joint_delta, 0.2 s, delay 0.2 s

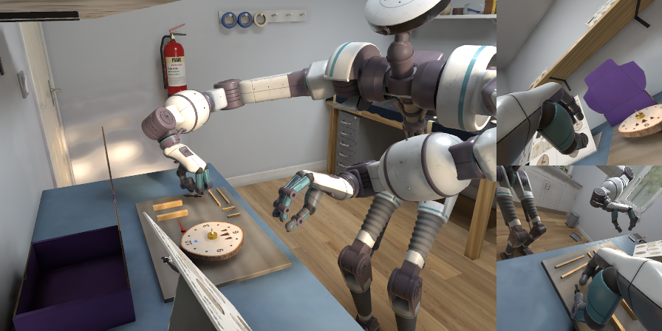R joints 90 69 -63 94 116 -81 -79, 646 -397 24, 0 0 -100, -16 99 0, 8, tips 24 38 134, 26 78 135, 9 54 93. L joints -52 143 54 132 -20 -91 117, 702 37 126, 81 -10 -58, -57 8 -82, 31, tips 21 -32 153, 30 -83 155, 6 -84 154. Torso joints 386. Base. Camera 1281 524 551, -64 -67 -37, -72 70 -2

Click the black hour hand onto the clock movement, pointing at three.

R488498499496496509491501t500500500i500500500m500500500 L500500500499500500500501t500500500i500500500m500500501 B500500500
